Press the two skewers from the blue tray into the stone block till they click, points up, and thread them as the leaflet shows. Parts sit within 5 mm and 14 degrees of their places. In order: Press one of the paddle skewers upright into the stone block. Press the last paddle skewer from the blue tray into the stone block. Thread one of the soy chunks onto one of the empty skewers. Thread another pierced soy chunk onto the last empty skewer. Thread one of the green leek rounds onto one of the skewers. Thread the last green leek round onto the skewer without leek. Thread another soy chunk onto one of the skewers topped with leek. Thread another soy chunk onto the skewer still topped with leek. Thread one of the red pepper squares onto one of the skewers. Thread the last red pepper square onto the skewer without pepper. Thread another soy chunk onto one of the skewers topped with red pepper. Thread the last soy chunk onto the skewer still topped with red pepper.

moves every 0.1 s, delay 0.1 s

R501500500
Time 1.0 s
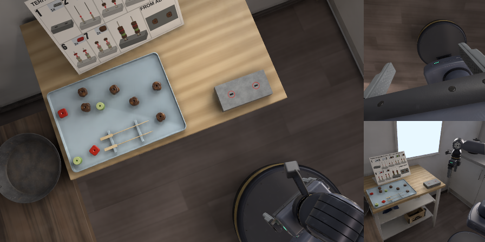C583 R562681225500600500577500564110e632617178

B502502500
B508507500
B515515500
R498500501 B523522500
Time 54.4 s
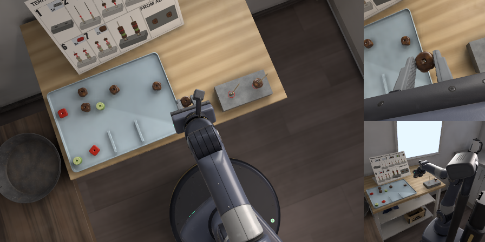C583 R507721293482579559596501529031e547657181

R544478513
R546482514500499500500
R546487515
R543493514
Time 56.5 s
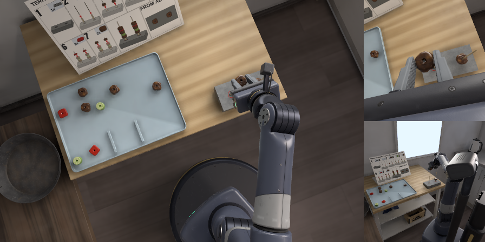C583 R544710304481579558595500531031e545657186

R500515500
R500520499
R500525499
R500533500
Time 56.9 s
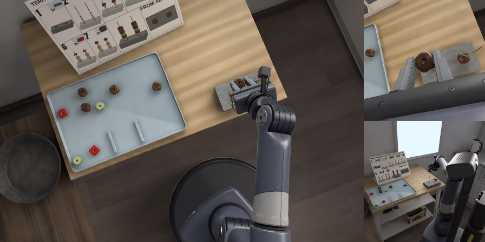C583 R544717304481579558595501531031e545657187

R500540500
R500543500
R500540500
R500531500
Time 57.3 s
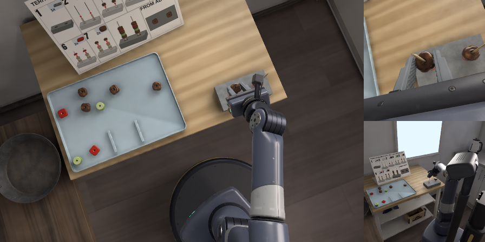C583 R544734304481579558595501531031e545657191

R500523500
R500516499
R500510500
R500504500
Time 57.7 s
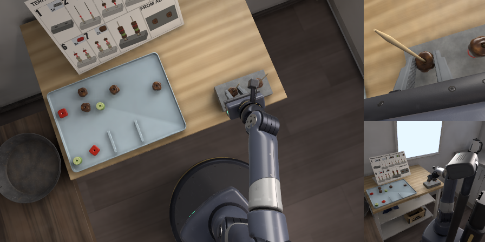C583 R544745304481579558595500530031e546658196

hold
hold
hold
R500501500500500500515
R500501500500500500509
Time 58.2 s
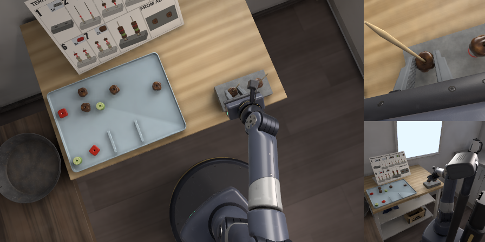C583 R544746304481579559595500530031e546658196

hold
R500500500
R500499499
R501495496
R503489492
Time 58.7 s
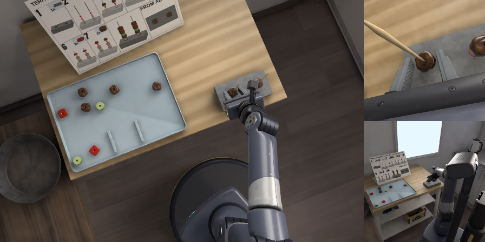C583 R544746304481579559595500530040e546658196

R503479485
R499473479500499500500
R481475480500497500500
R462481484500495500500
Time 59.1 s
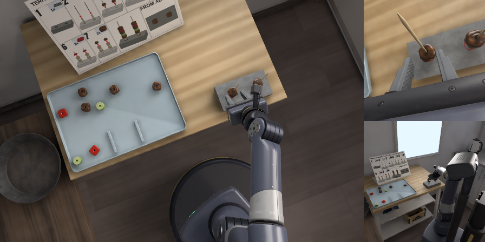C583 R544738297481579559595500531040e545657187

R452490490499493500500
R448496494500490500500
R447501498500489500500
R446503500500489500500
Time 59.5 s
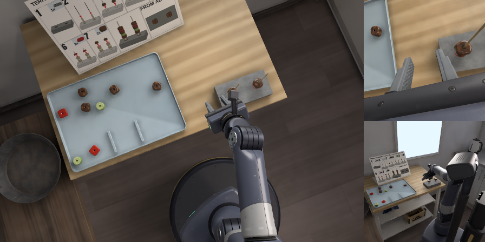C583 R525733293475579556591500541040e545657181

R446505501500488501500
R446506501500488501500
R447505501500489501500
R447506501500489500500
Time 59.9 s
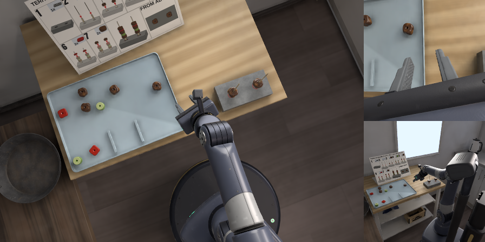C583 R501735293466579551583500556040e544657188

R446506501500488500500
R446506502500488501500
R448507502500489501500
R448507501500489501500
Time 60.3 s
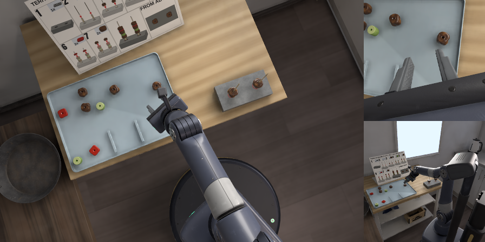C583 R481737294459579546574499567040e538658198

R447507501500489501500
R447508501500489501500
R447510501500489501500
R450510501500491500500
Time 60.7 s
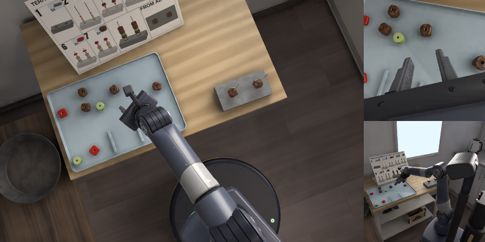C583 R455741295451579537560500580040e528662209

R453510501500494500500
R460509501500497501500
R472506501
R483504500
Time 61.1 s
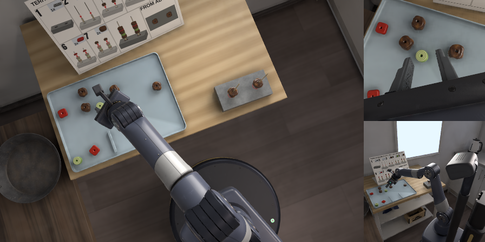C583 R434745296448579532553500585040e517668217

R493501500
hold
hold
hold
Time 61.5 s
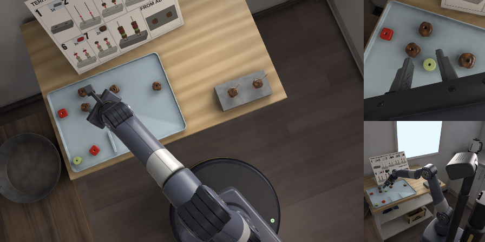C583 R429747296448579532553500585040e514669219

hold
hold
R502499500
R503498500
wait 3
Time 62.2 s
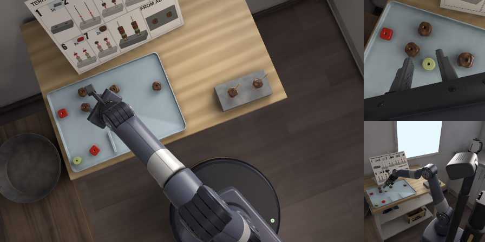C583 R430746296448579532552500585040e514669219

R500504500
R500509499
R501516499
R501520499
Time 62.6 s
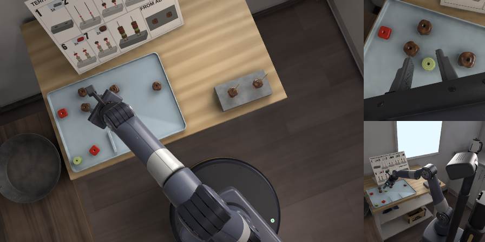C583 R430749296448579532552500585040e514669219

R500519500
R500516500
R501512500
R501509499
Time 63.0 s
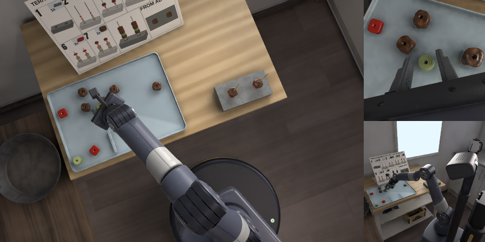C583 R430757296448579532553500585040e511671222

R501505500
R501501500
hold
hold
R501499499500499500484
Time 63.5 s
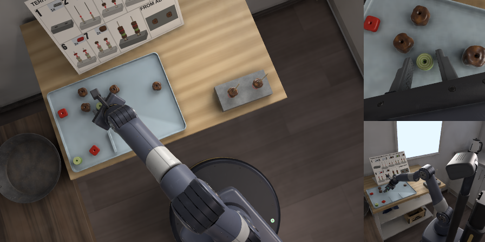C583 R430759296448579532553500585040e511672222

hold
R501499500
hold
hold
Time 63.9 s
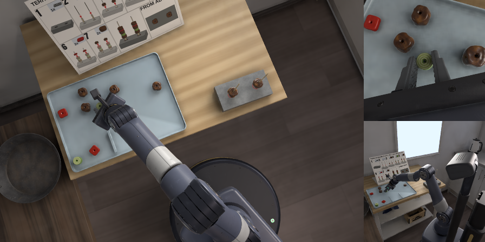C583 R430759296447579532552500586026e511672222

hold
R501493500
R501485500
R503473500
R508463500500501500500
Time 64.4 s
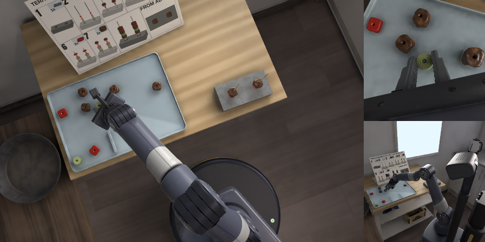C583 R430756296447579532552500586026e512671222

R521460502500502500500
R533463504500503500500
R542468505500505500500
R546474506500508500500
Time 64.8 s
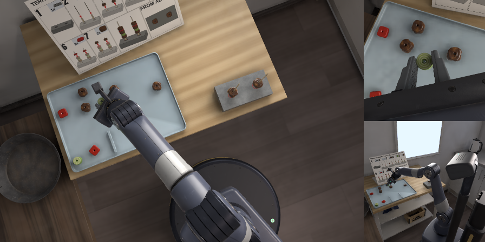C583 R438740297448579533554500584026e520666216

R549478507500509500500
R551481507500509500500
R551484506500509500500
R551485507500509499500
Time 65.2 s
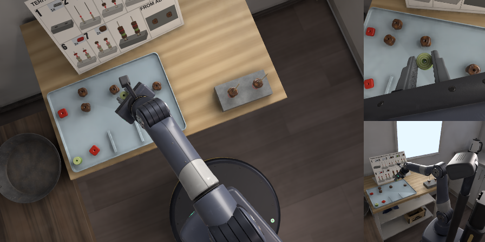C583 R457731299452579539563500578026e531661207

R551486507500509499500
R552486507500509500500
R552485507500509500500
R552485507500509499500
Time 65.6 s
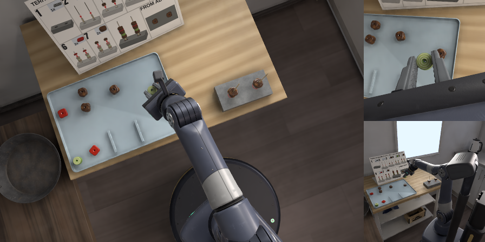C583 R482724302458579546574500567026e539658199

R552486507500509499500
R552487507500509500500
R552486507500509500500
R552486507500510499500
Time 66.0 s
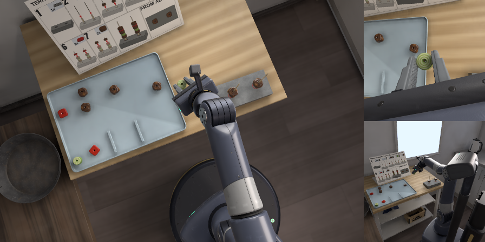C583 R505717304464579551582500557026e543658193

R552487507500510499500
R552489507500509500500
R553490507500509500500
R553491507500509499500
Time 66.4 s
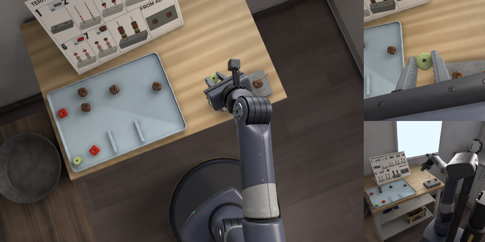C583 R528712307472579555589501545026e545657190

R552493507500508499500
R553495507500507500500
R549498507
R542500506500502499500
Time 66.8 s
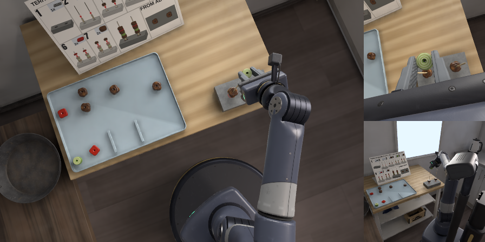C583 R551709309479579558594501534026e546657193

R530502504
R518502502
R508501501
R502500500
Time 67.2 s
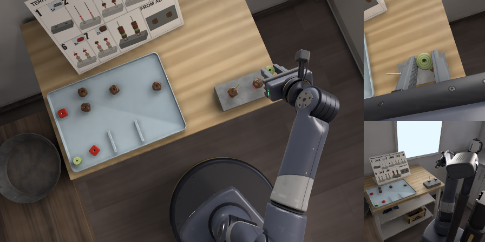C583 R565709311480579558595500532026e549658197

hold
hold
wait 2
R498501500
hold
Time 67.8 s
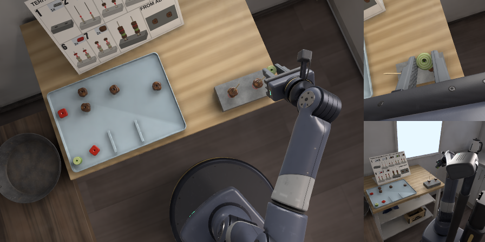C583 R566709311480579558595500532026e549658197

hold
hold
R500504499
R500508499
R500511500
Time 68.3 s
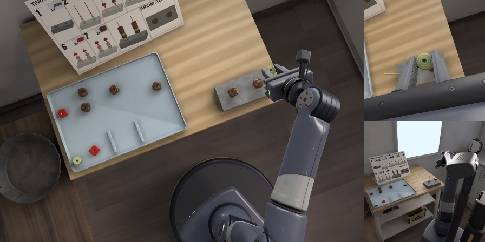C583 R565710311480579558595500532026e549658197

R500514500
R500517500
R500520500
R500528500
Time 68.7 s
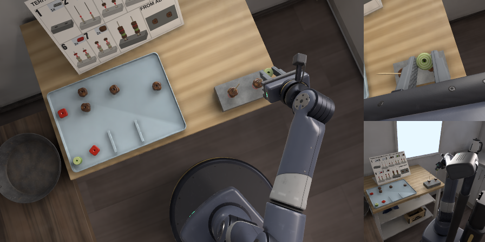C583 R565716311480579558595500532026e549658198

R500536500
R500537500
R500535499
R500527499
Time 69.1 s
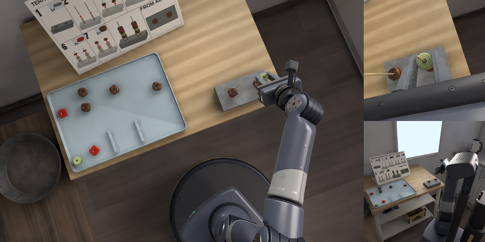C583 R565731311480579558595500532026e550659201

R500519500
R500512500
R500509499
hold
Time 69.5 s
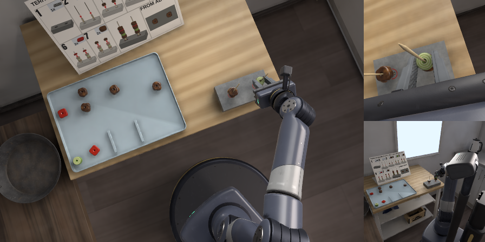C583 R565740311480579558595500532026e551659204

hold
hold
R500500500500500500500
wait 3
R500500500500500500509
hold
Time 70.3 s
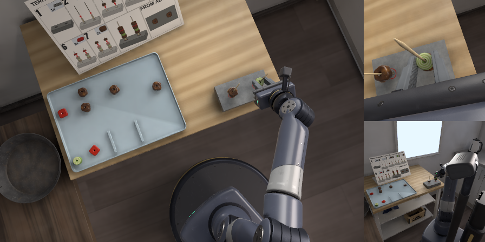C583 R565741311480578559595500532026e551659204

hold
hold
R500498498
R501494495499500500500
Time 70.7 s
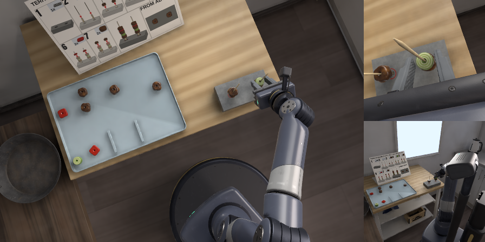C583 R565741311480578559595500532035e551659204

R502488490
R503478482
R496473475500499500500
R479476471500497500500
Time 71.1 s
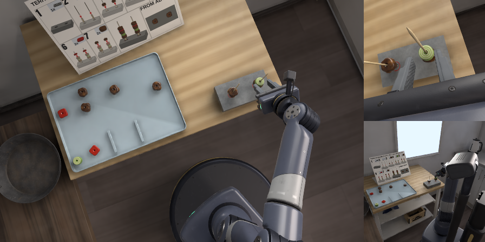C583 R566734305480579558595500532035e550658199

R463484472500495500505
R455491474500492500500
R451497477500489500500
R449501480500487500500
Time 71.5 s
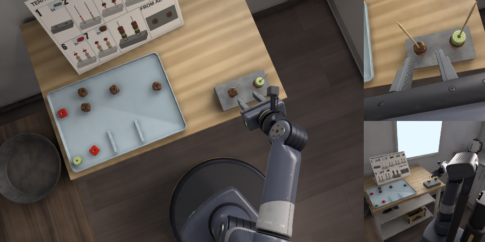C583 R549728293475579556591500541040e544657183

R449503482499486501500
R448505483499486501500
R448506483500486500500
R448506483500486500500
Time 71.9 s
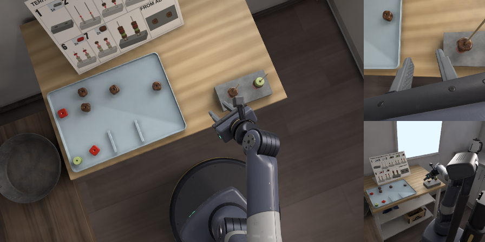C583 R527730285464579550581500558040e544658176

R449506483500486501500
R448506483500486501500
R448505484500486501500
R447506483500486501500
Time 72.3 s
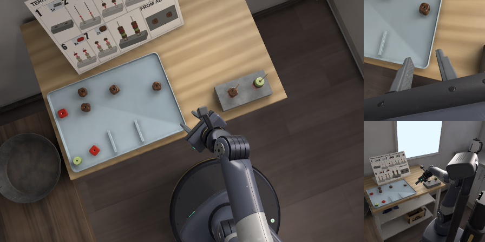C583 R507732279456579543570500572040e547658175

R447506483500486501500
R448506483500486501500
R448505483500486500500
R448506483499486500500
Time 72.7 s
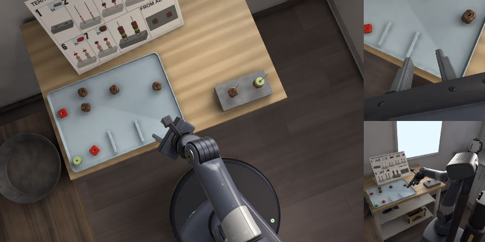C583 R481735271447579532551500586040e547657181

R448506483499486501500
R448506483500486501500
R448506482500486501500
R449506483500486501500
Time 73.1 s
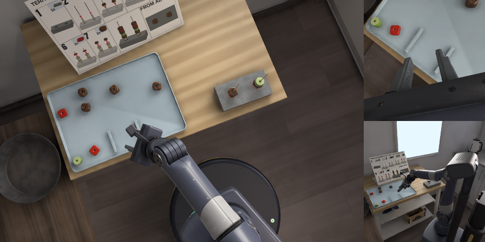C583 R459737264442579520533500595040e542657190

R449507483500486501500
R449508483500486501500
R450508483500488501500
R449509483500490500500
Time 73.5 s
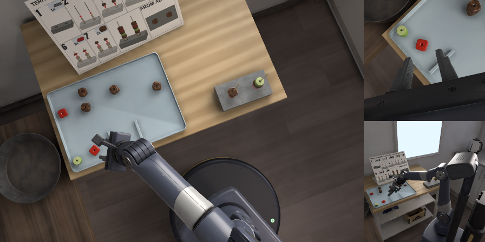C583 R436740256439579508513500599040e531659199

R452509484500492500500
R455510485500495501500
R464509488500498501500
R475507492
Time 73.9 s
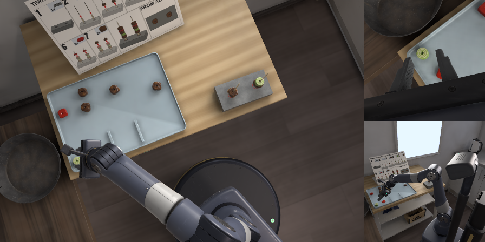C583 R416745250439579502503500600040e517663205

R486503496
R495501499
R500500500
hold
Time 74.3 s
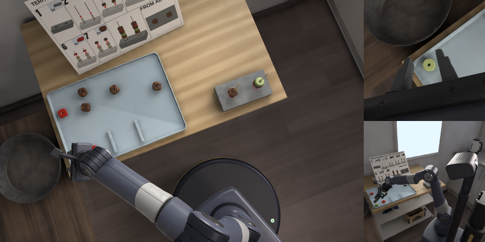C583 R410746248439579502503500600040e512666206

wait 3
R502499500
hold
R502499501
hold
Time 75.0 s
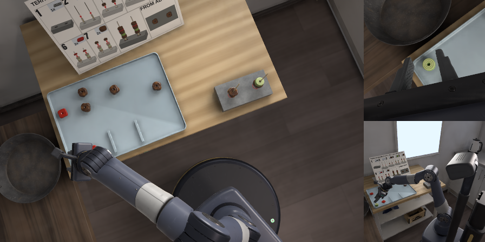C583 R411746248439579502503500600040e512666206

R501499500
hold
R501503499
R501508500
R500514500
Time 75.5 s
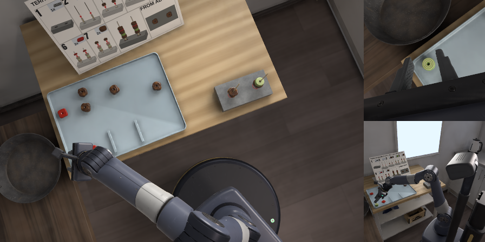C583 R411747248439579502503500600040e512666206

R500519500
R501519499
R501516499
R501513500
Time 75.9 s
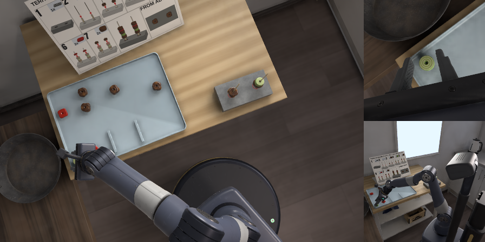C583 R411755248439579502503500600040e510667208

R501510500
R501505500
R501502500
hold
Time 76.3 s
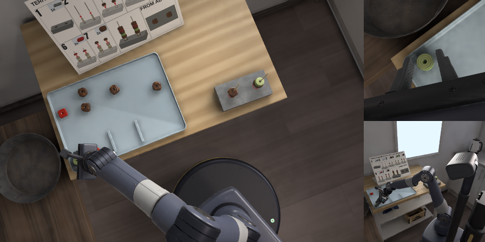C583 R410759248439579502503500600040e508668209

hold
R501499500500499500484
hold
hold
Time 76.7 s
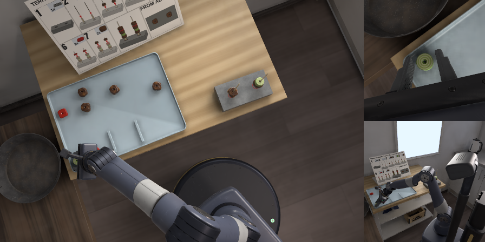C583 R411759248439579502502500600034e508668209

hold
hold
hold
R501492500
R501484500
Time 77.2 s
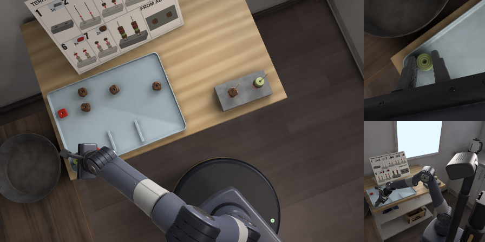C583 R411759248439579502502500600026e508668209

R504471501
R509461503499501500500
R521460509500504500500
R533463515500507500500
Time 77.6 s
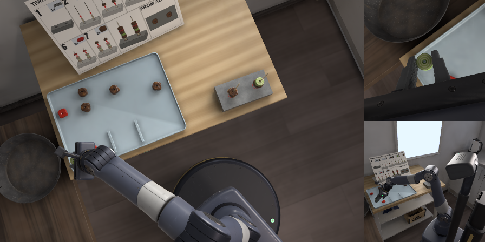C583 R413746249439579502503500600026e513665206

R542469518500510500500
R546475520500513500500
R548479522500515500500
R548482522500515500500
